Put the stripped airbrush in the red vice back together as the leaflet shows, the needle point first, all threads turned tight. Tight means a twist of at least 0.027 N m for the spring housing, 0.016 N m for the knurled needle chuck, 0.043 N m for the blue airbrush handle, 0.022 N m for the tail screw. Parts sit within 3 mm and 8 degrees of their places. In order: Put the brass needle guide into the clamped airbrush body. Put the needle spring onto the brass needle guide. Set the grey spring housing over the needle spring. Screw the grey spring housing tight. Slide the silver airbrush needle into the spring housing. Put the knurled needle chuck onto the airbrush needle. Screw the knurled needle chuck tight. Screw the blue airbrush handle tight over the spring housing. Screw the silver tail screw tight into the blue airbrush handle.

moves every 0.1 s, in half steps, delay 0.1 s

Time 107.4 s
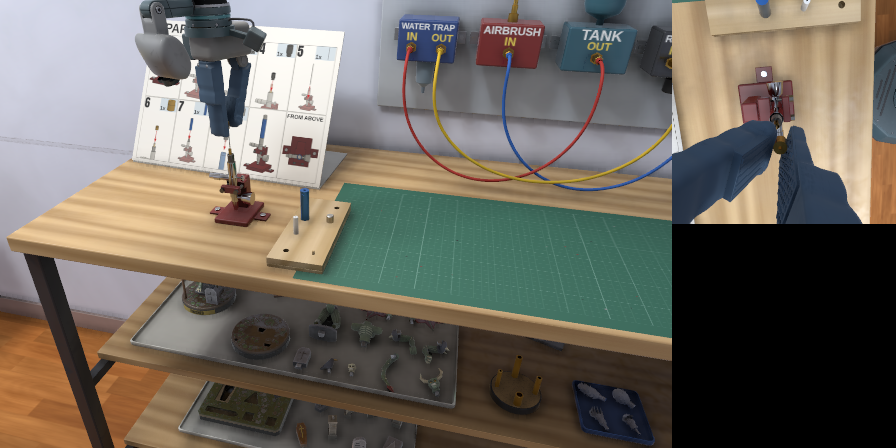C529 R457566433503600496443498418008e431429378

R499502498
R499506498
R500510497
R500510497
R498496497
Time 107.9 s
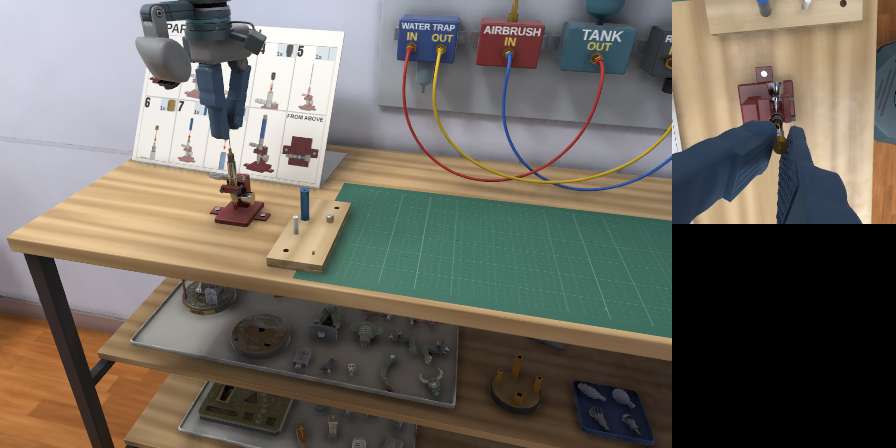C529 R457567433504600496443499418008e431430378

R498496497
hold
hold
hold
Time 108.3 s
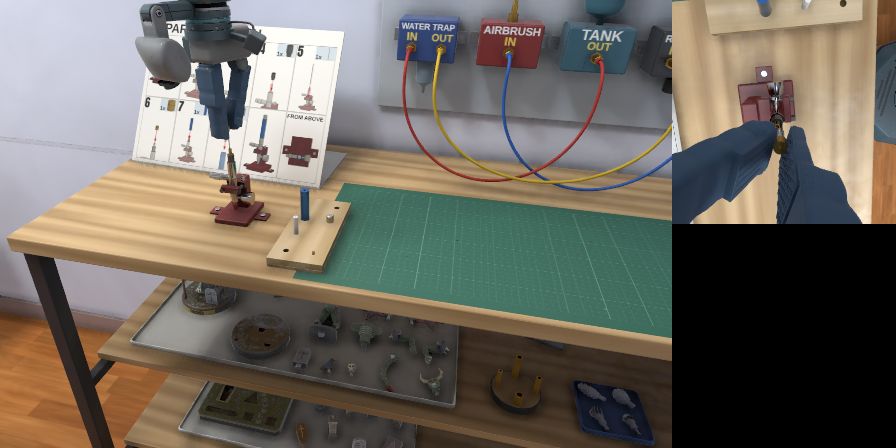C529 R457567433503600496443498418008e431429378

hold
hold
R500496497
R500494497
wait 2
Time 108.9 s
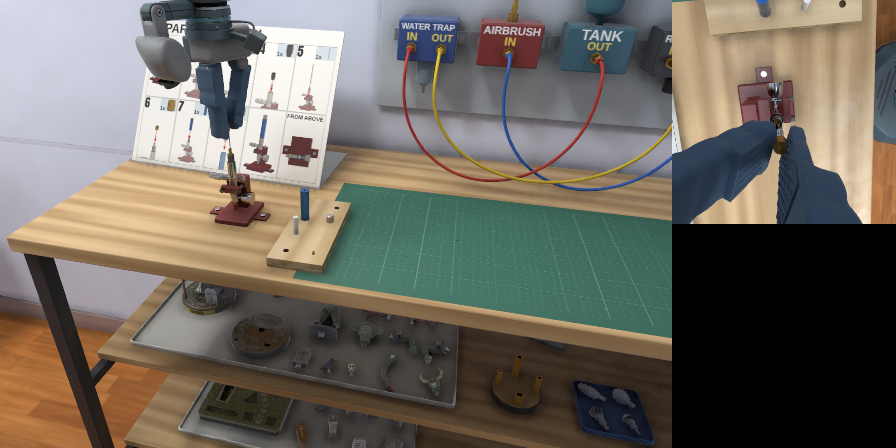C529 R457566433503600496443498418008e431429378

R500502500
R500506500
R499508498
R499498496
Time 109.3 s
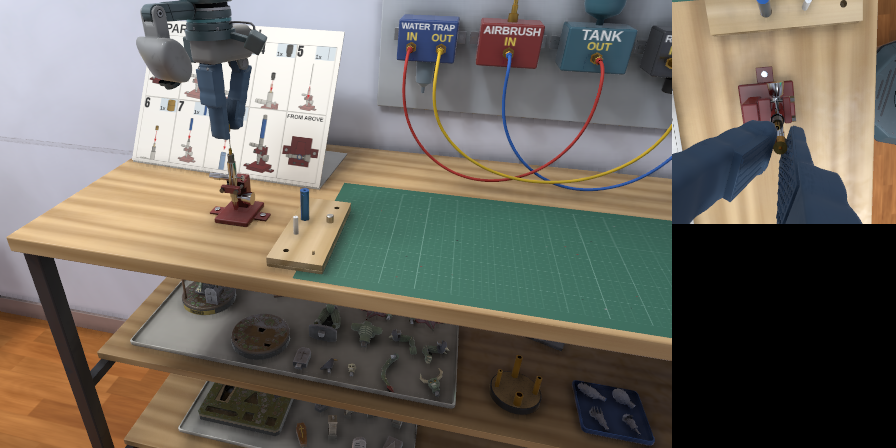C529 R457567433503600496443499418008e431430378

hold
hold
R499498498
hold
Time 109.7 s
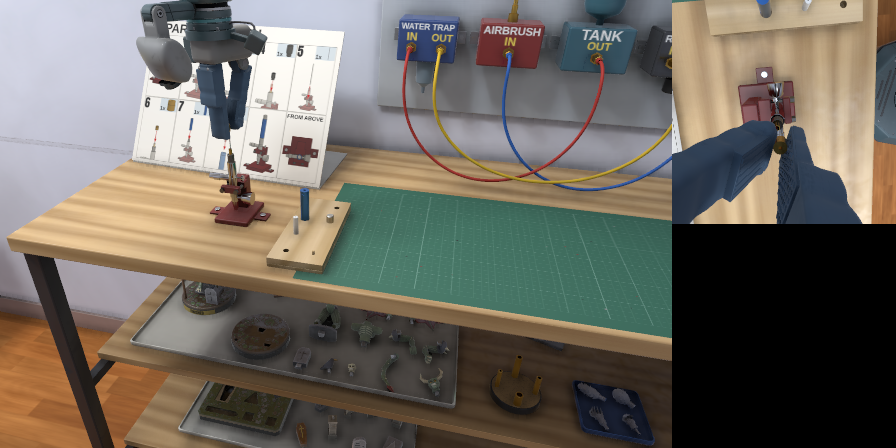C529 R457567433503600496443498418008e431429378

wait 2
R499496498
R499494498
R500494497
R499496496
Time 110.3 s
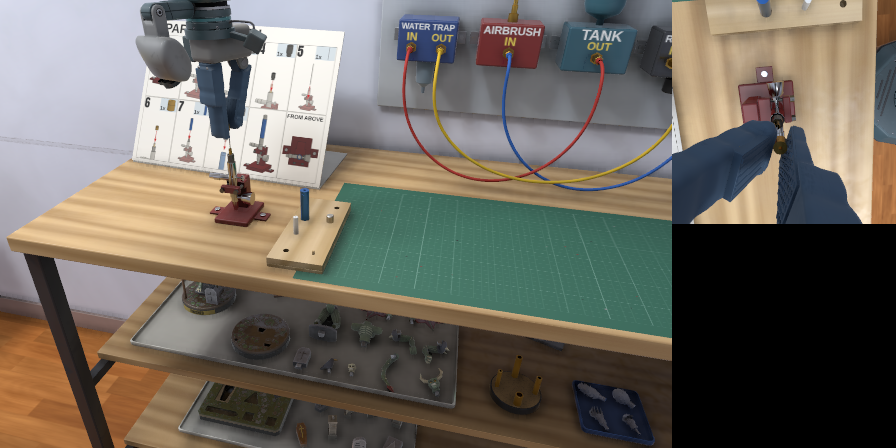C529 R457566433503600496443498418008e431429378

R499502496
R499506498
R499508498
R498498497
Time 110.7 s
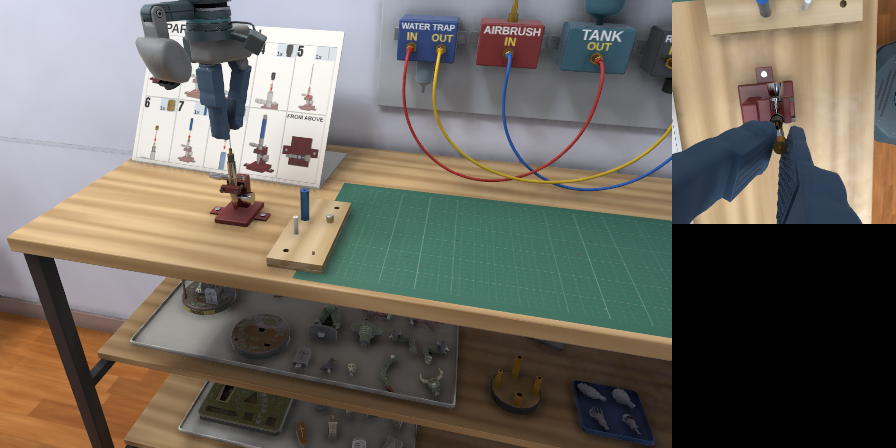C529 R457567433503600496443499418008e431430378

hold
R500498497
hold
hold
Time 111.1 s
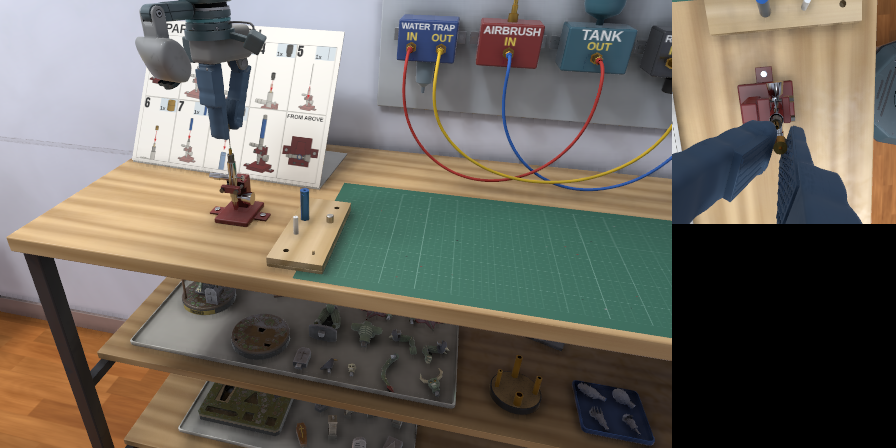C529 R457567433503600496443498418008e431429378

R499498498
hold
R499494498
hold
R500494500
R500498500
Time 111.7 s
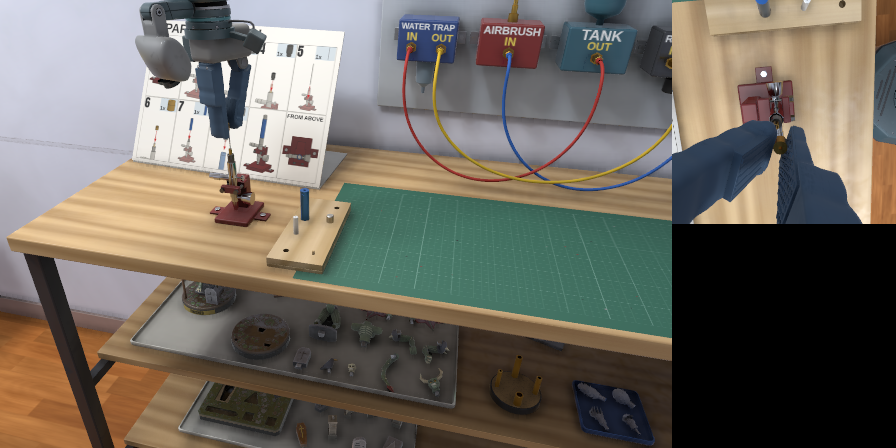C529 R457566433503600496443498418008e431429378

R500502500
R500506497
R500508497
R499498498
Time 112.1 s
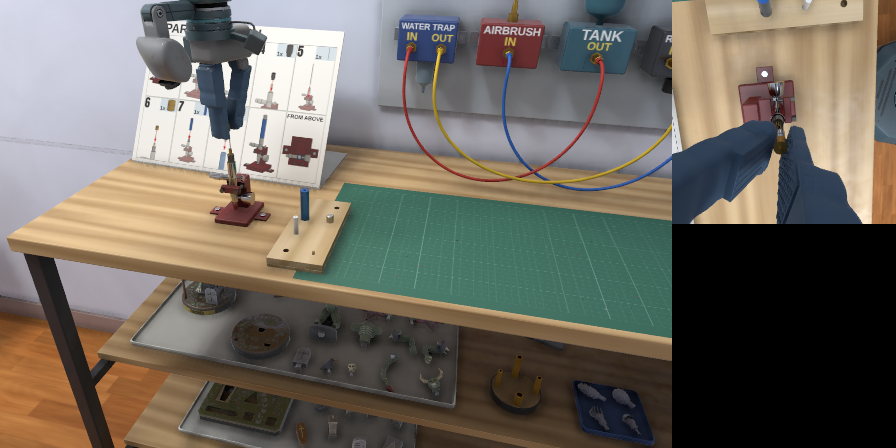C529 R457567433503600496443499418008e431430378

R498496497
hold
hold
hold
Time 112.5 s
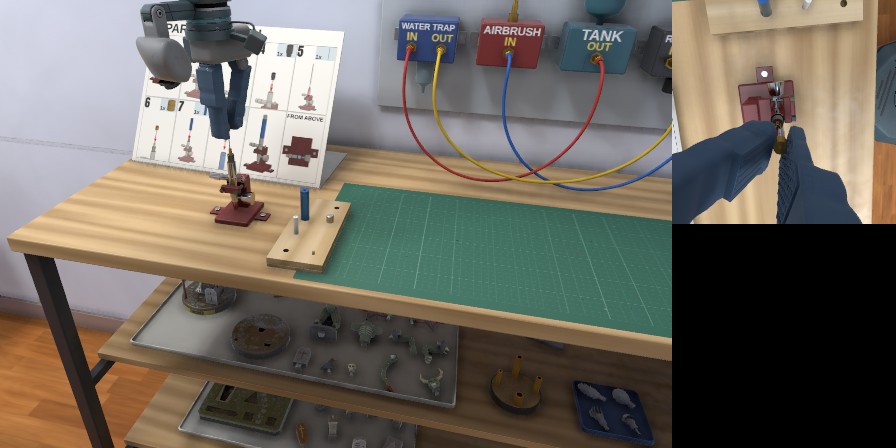C529 R457567433503600496443498418008e431429378

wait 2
R502496499
R500494497
R499494498
hold
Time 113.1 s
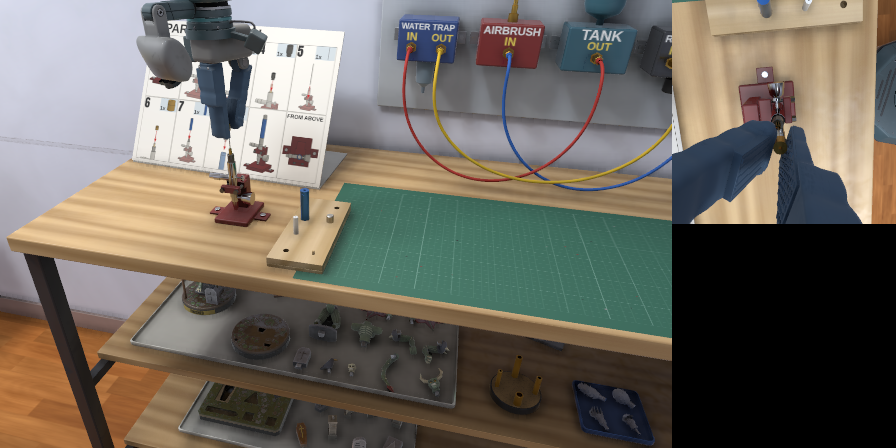C529 R457566433503600496443498418008e431429378

R499502498
R499508498
R499510498
R499498496
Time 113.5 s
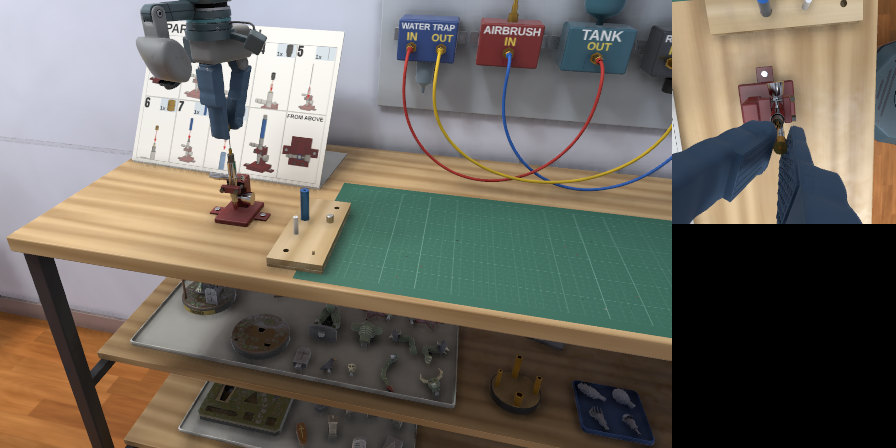C529 R457567433503600496443499418008e431430378

hold
hold
R499498498
hold
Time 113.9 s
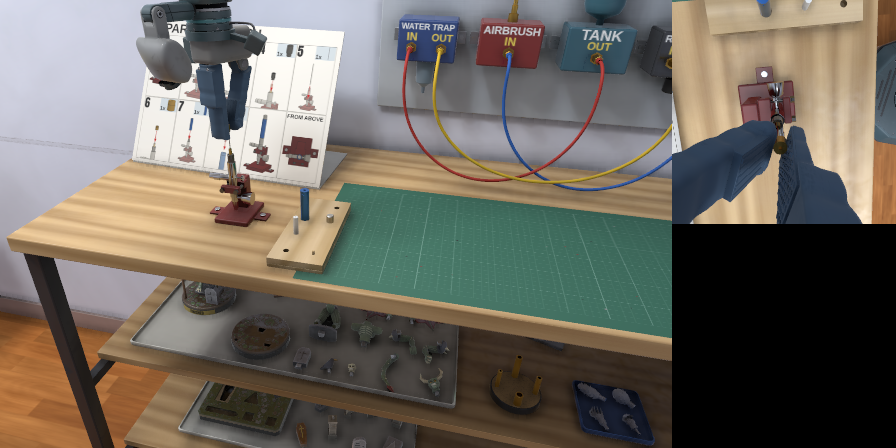C529 R457567433503600496443498418008e431430378

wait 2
R499502498
R499506498
R500510497
R500510497
